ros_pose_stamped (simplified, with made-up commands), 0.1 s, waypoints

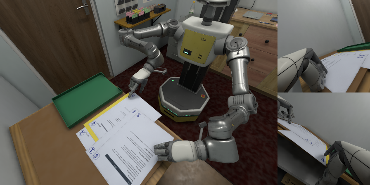R 710 -65 6, 47 -2 -88, 88 -4 47, 62, tips 10 -5 134, 16 101 137, 7 47 80, -11 44 71. L 874 209 19, 26 -62 -74, -72 39 -58, 0, tips 23 -48 87, 18 -52 135, 6 -47 80, -11 -43 72. Base. Camera 1029 274 556, -46 -46 -76, -67 74 -4
right_pose: {position: {x: 0.7100, y: -0.0649, z: 0.0065}, orientation: {x: 0.703, y: 0.669, z: 0.166, w: 0.174}}
right_gripper: {position: 0.0625}
right_thumb: {thumb_x: 0.0095, thumb_y: -0.0048, thumb_z: 0.1339}
right_index: {index_x: 0.0162, index_y: 0.1005, index_z: 0.1368}
right_middle: {middle_x: 0.0067, middle_y: 0.0472, middle_z: 0.0799}
right_ring: {ring_x: -0.0109, ring_y: 0.0436, ring_z: 0.0710}
left_pose: {position: {x: 0.8740, y: 0.2087, z: 0.0192}, orientation: {x: 0.422, y: -0.832, z: 0.359, w: 0.024}}
left_gripper: {position: 0.0000}
left_thumb: {thumb_x: 0.0225, thumb_y: -0.0478, thumb_z: 0.0866}
left_index: {index_x: 0.0185, index_y: -0.0520, index_z: 0.1346}
left_middle: {middle_x: 0.0063, middle_y: -0.0469, middle_z: 0.0803}
left_ring: {ring_x: -0.0111, ring_y: -0.0434, ring_z: 0.0716}
base: {forward: 0.0000, left: 0.0000, turn_left: 0.000}

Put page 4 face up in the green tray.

right_pose: {position: {x: 0.7111, y: -0.0648, z: 0.0057}, orientation: {x: 0.705, y: 0.669, z: 0.161, w: 0.172}}
right_gripper: {position: 0.0651}
right_thumb: {thumb_x: 0.0098, thumb_y: -0.0047, thumb_z: 0.1338}
right_index: {index_x: 0.0161, index_y: 0.1065, index_z: 0.1358}
right_middle: {middle_x: 0.0069, middle_y: 0.0468, middle_z: 0.0800}
right_ring: {ring_x: -0.0102, ring_y: 0.0432, ring_z: 0.0711}
left_pose: {position: {x: 0.8746, y: 0.2091, z: 0.0172}, orientation: {x: 0.423, y: -0.832, z: 0.358, w: 0.024}}
left_thumb: {thumb_x: 0.0228, thumb_y: -0.0482, thumb_z: 0.0871}
left_index: {index_x: 0.0189, index_y: -0.0514, index_z: 0.1345}
left_middle: {middle_x: 0.0063, middle_y: -0.0467, middle_z: 0.0807}
left_ring: {ring_x: -0.0111, ring_y: -0.0434, ring_z: 0.0715}
base: {forward: 0.0003, left: 0.0000, turn_left: 0.000}
